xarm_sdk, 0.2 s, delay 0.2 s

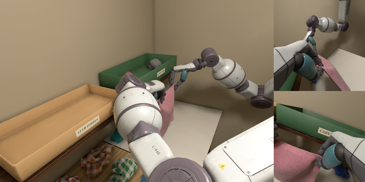R 632 -113 1103, 22 29 -93, 96 9 26, 0, tips 22 48 154, 30 67 156, 6 64 155. L 610 101 1102, 13 -44 -89, 17 89 -42, 0, tips 22 -49 152, 30 -68 154, 6 -67 153. Base. Camera 200 774 1518, 57 -71 -41, -79 -61 -5
right.set_servo_cartesian([631.6, -112.9, 1103.0, 164.6, -14.8, 99.2])
right.set_gripper_position(0)
right.move_thumb(22.1, 48.4, 154.3)
right.move_index(30.2, 67.2, 156.0)
right.move_middle(5.6, 63.8, 154.6)
left.set_servo_cartesian([609.8, 101.2, 1102.2, -154.6, 10.9, 174.4])
left.set_gripper_position(0)
left.move_thumb(22.4, -49.2, 151.9)
left.move_index(30.3, -67.9, 154.3)
left.move_middle(6.0, -66.6, 152.8)
base.move(0.0, 0.0, 0.0)

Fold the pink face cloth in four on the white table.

right.set_servo_cartesian([631.6, -113.0, 1103.1, 164.6, -14.8, 99.2])
right.move_thumb(22.8, 64.8, 148.8)
right.move_index(29.2, 53.7, 151.0)
right.move_middle(6.4, 60.0, 152.3)
left.set_servo_cartesian([609.7, 101.2, 1102.3, -154.6, 10.9, 174.4])
left.move_thumb(22.9, -57.2, 149.3)
left.move_index(29.7, -60.1, 151.4)
left.move_middle(6.1, -66.8, 152.3)
base.move(0.1, 0.0, 0.0)
